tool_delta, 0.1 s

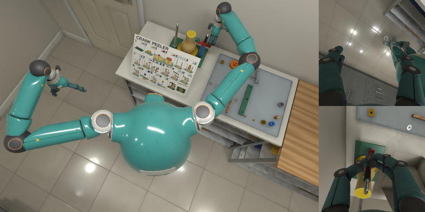R 325 924 722, 1 100 -1, -17 -1 -98, 12, tips 0 -16 145, 12 14 147, -12 14 146. L -473 854 350, 0 100 0, 100 0 9, 126, tips 0 75 145, 12 -74 147, -12 -74 147. Base. Camera 1131, 0 95 30, 100 0 0

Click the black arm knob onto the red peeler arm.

R501497503500500500488t500511496i500488495m500494498 L499500500 B500500500
